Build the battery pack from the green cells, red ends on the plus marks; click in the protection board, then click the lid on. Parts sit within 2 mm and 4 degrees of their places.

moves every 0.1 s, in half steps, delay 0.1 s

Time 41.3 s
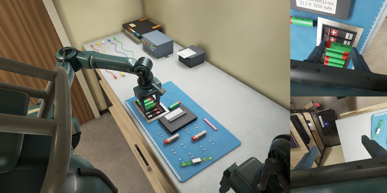C543 R539605271500600499452501588110e534564197 L494651394506600504412507452064e417589405

L500512500
L500522500
L498522499
L497514497
L497510497496498505500
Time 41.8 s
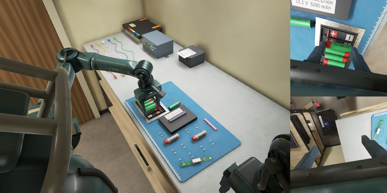C543 R539605271500600499452501588110e534564197 L493655394506600504413507452064e418591405

L500510500494498511500
L502516501494500511500
L502518501
L500514500
L499512502
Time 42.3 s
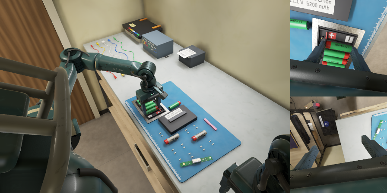C543 R539605271500600499452501588110e534564197 L494657393500600501413500452064e421591405

hold
hold
L499506502500500500500
L499502502500500500510
L499500502500500500507
L500500500
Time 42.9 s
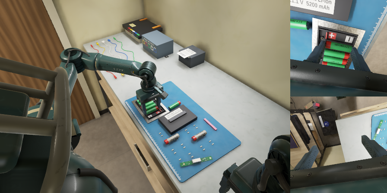C543 R539605271500600499452501588110e534564197 L494657394499600500412500452068e421591405

hold
L500498500
L500488500
L504476501
L522462504500498500500e517476495
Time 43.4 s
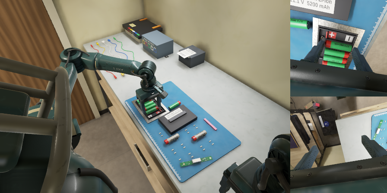C543 R539605271500600499452501588110e534564197 L493656394500600500412500452071e421591405

L543454509500496500503e539472493
L574466514500494500500
L598486518500492500500
L604506519500490500500
L593516519500490500500
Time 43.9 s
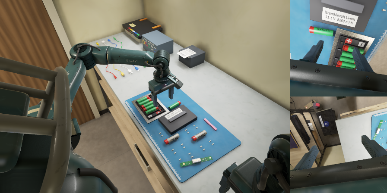C543 R539605271500600499452501588110e534564197 L510648397499600500415500447074e434586403

L565518513
L536514507499496497500
L514508503
L504502501501500498500
hold
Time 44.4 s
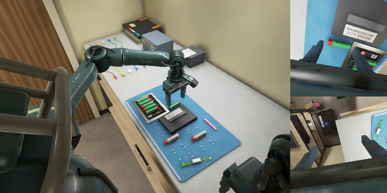C543 R539605271500600499452501588110e534564197 L522652399500600499418500443074e448588399

hold
L495514502
L490528505
L490532503
L497524501
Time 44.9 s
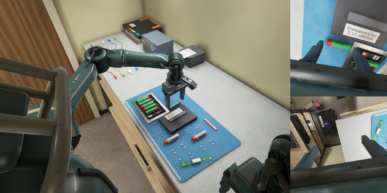C543 R539605271500600499452501588110e534564197 L521655400500600500417500444074e447589400

L500514500
hold
L500502500
L500500500500500500480
hold
hold
